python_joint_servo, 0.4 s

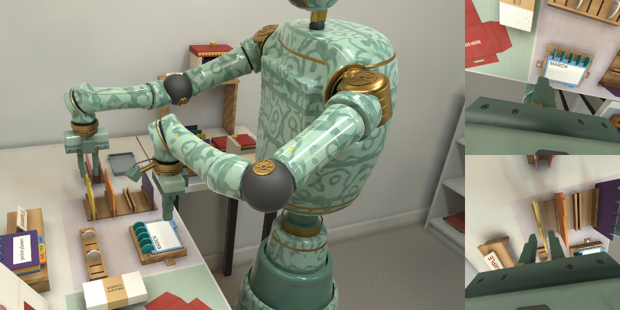R joints 66 7 -42 48 81 -121 -29, 604 -161 927, -1 0 -100, -100 -8 1, 24. L joints 74 30 -83 102 107 -110 -69, 440 109 938, 0 0 -100, 8 -100 -1, 0. Torso joints 376. Base. Camera 628 980 1546, -33 -83 -44, -94 33 8
right.servo_j([1.147, 0.129, -0.729, 0.843, 1.415, -2.115, -0.500])
right.gripper.move(0.024)
left.servo_j([1.288, 0.518, -1.445, 1.777, 1.865, -1.924, -1.206])
left.gripper.move(0.000)
torso.move(0.376)
base.move(0.000, 0.000, 0.000)

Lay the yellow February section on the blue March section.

right.servo_j([1.142, 0.132, -0.732, 0.846, 1.408, -2.106, -0.508])
